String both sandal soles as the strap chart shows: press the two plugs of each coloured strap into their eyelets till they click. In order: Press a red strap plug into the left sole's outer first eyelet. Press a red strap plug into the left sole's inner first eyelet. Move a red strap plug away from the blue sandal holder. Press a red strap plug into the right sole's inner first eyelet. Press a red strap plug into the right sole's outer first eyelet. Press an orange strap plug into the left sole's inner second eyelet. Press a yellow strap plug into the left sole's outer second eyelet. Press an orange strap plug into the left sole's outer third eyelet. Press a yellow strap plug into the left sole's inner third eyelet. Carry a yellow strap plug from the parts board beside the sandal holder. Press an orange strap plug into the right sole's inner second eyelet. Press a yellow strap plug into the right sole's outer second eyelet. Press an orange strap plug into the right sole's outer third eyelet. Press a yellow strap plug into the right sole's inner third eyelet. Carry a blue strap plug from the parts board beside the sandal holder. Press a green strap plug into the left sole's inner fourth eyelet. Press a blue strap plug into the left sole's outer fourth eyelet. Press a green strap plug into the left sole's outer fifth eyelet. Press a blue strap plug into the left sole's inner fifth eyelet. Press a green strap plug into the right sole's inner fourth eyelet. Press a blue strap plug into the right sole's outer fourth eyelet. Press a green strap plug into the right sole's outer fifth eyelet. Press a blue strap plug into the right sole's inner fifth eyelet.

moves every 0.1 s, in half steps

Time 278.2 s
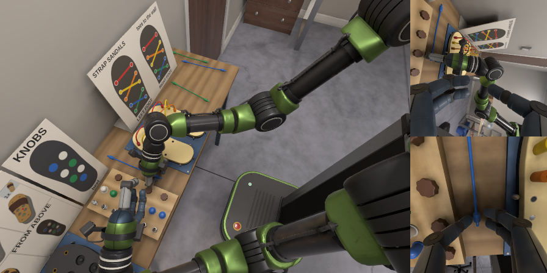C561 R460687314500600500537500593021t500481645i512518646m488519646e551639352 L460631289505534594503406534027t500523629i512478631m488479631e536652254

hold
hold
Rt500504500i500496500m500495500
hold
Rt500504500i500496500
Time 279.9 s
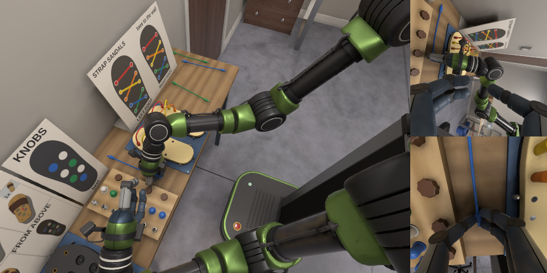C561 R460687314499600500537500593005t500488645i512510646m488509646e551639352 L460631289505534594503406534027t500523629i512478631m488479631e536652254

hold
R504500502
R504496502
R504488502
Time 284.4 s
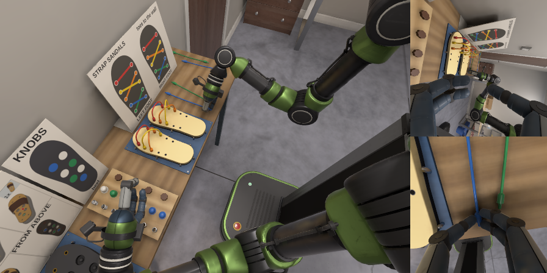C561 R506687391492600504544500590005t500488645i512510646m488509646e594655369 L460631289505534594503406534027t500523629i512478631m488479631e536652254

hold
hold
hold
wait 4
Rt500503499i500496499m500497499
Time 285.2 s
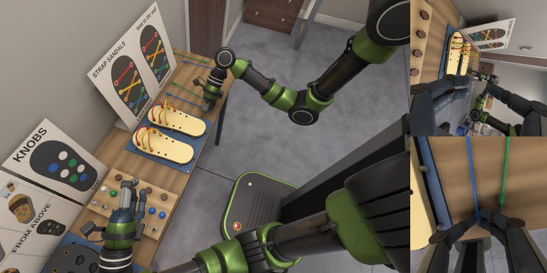C561 R506687391492600504544500590005t500488645i512510646m488509646e594655369 L460631289505534594503406534027t500523629i512478631m488479631e536652254

Rt500499500i500499500m500499500
Rt500498500i500502500m500502500
Rt500497500i500503500m500503500
Rt500497500i500504500m500505500
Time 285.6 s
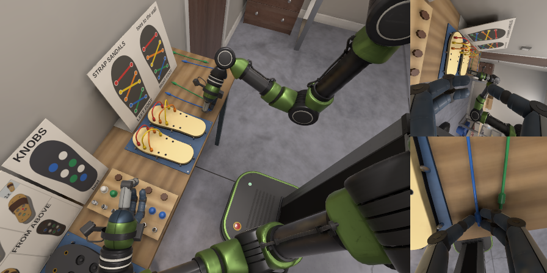C561 R506687391492600504544500590009t500485645i512512647m488510646e594655369 L460631289505534594503406534027t500523629i512478631m488479631e536652254

Rt500495500i500507500m500508500
hold
hold
hold
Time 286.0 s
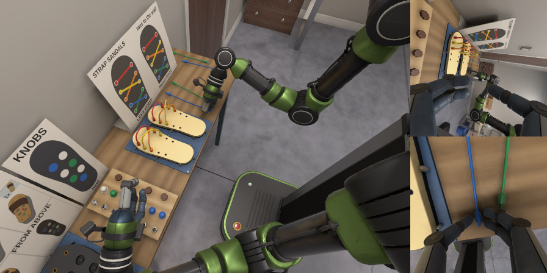C561 R506687391492600504544500590019t500481646i512517647m488517646e594655369 L460631289505534594503406534027t500523629i512478631m488479631e536652254

hold
Rm500501500
R502498499
R502494499
R502488499
R503474501499500503500
R503454501503500508500
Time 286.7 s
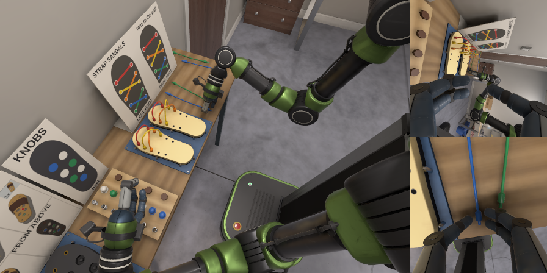C561 R506685391492600504544500590021t500481646i512519647m488518646e594655369 L460631289505534594503406534027t500523629i512478631m488479631e536652254

R503436501507500514500
R504426499511500519500
R504436499511500519500
R504460499
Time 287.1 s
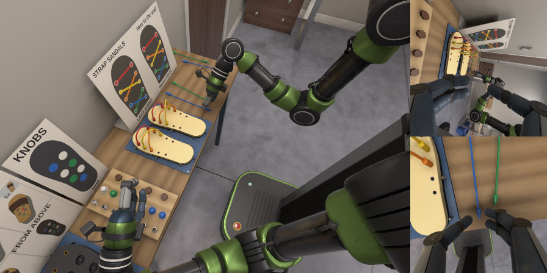C561 R506674391482598509544500590021t500481645i512519647m488519646e595655368 L460631289505534594503406534027t500523629i512478631m488479631e536652254

hold
hold
hold
hold
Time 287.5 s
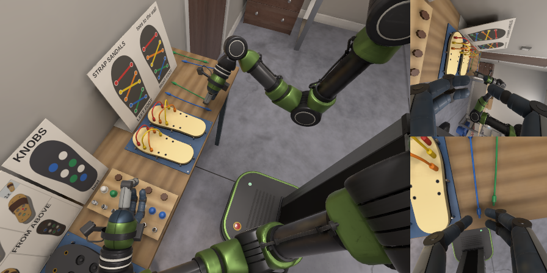C561 R506672391480597510544500590021t500481645i512519647m488519646e596655368 L460631289505534594503406534027t500523629i512478631m488479631e536652254

Rt500497501i500503501m500503501
Rt500484504i500516504m500516504
Rt500466505i500533504m500531504
Rt500454501i500547500m500546501
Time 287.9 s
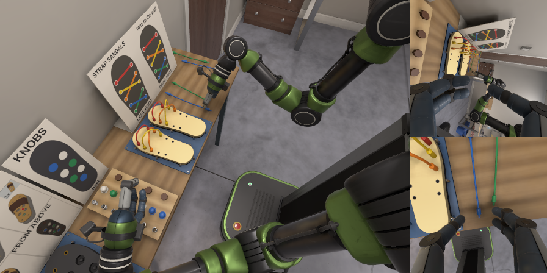C561 R506672391480597510544500590063t500459651i512539651m488538651e596655368 L460631289505534594503406534027t500523629i512478631m488479631e536652254

Rt500459496i500538497m500538497
Ri500527495m500527495
Rt500488496m500514496
Rm500507498
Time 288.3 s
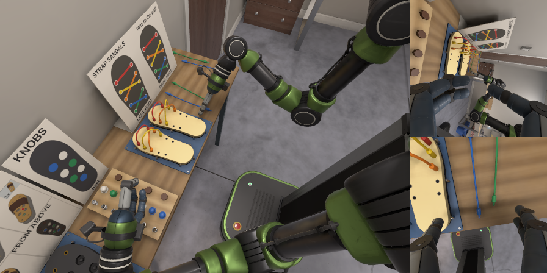C561 R506672391480597510544500590126t500426646i512573647m488572647e596655368 L460631289505534594503406534027t500523629i512478631m488479631e536652254

hold
Rt500508500i500492500m500491500
R501498502t500512500i500488500m500488500
R499498506t500512500m500489500
R498498511t500511499i500490499m500490499
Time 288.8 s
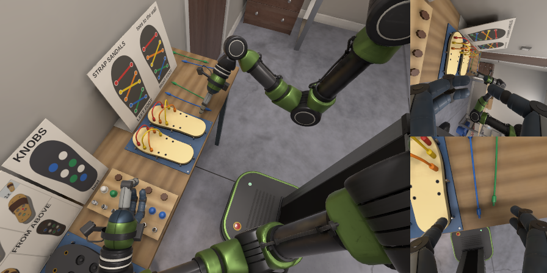C561 R506672391480597510544500590110t500436646i512563647m488562647e596655368 L460631289505534594503406534027t500523629i512478631m488479631e536652254

R497500517t500511500i500490500m500489500
R495500521498502501500t500511500i500489500m500489500
R491500523t500512500i500488500m500488500
R491502526499502498500t500511497i500489498m500488496
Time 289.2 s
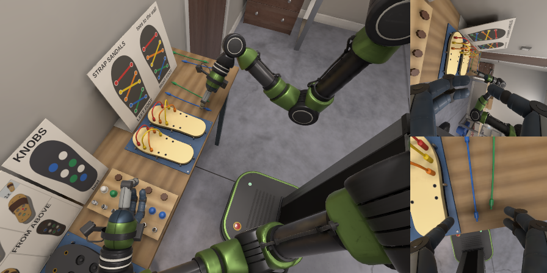C561 R505672394480597510545501589085t500449646i512551647m488550647e594655369 L460631289505534594503406534027t500523629i512478631m488479631e536652254

R490502528499502498500t500511493i500489494m500488493
R489502529498502497500t500513487i500488488m500487486
R490504531498504497500t500512486i500487486m500488487
R490504531498504497500t500511490i500489489m500490491
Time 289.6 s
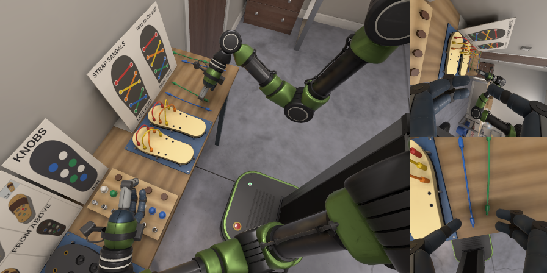C561 R503673399482598509546501589052t500465634i512535636m488533635e590655372 L460631289505534594503406534027t500523629i512478631m488479631e536652254

R491506530498504497500t500500499i500501500m500501500
R490506528497504495500t500503498i500499499m500499498
R490508528495506496500t500504499i500498499m500497499
R491508526495506496500t500503498i500497497m500498498
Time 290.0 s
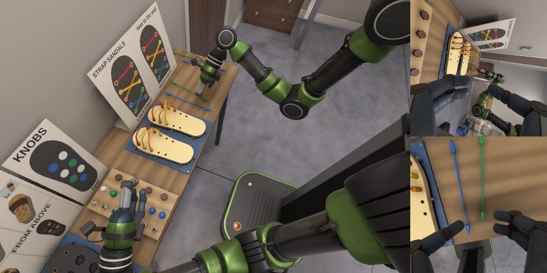C561 R501674404485599507549501587044t500470630i512531632m488529631e586654375 L460631289505534594503406534027t500523629i512478631m488479631e536652254

R491510523495506496500t500503499i500498498m500497499
R492510520496506493500i500498499m500499500
R494510516494508492500t500503499i500497499m500498499
R496510512494508492500t500501500m500499500
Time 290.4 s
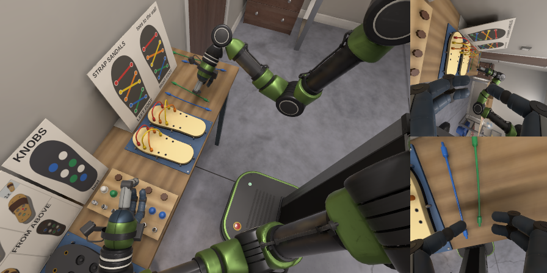C561 R499676407488599505552502585038t500472629i512528631m488527631e583653377 L460631289505534594503406534027t500523629i512478631m488479631e536652254

R498512508493508493500i500498500
R501512504494508494500
R501512502493508493500
R502512499494510492500
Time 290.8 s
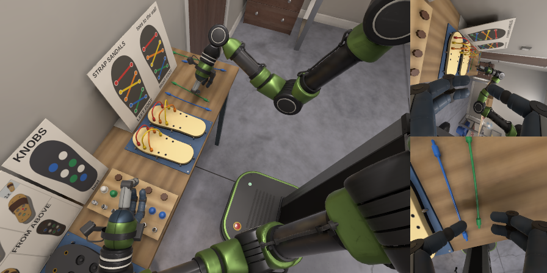C561 R499678408493600501556503583037t500473629i512526630m488527630e582652379 L460631289505534594503406534027t500523629i512478631m488479631e536652254

R500512500494508492500
R500514500494508492500
R501512502493508493500
R503512501493508493500
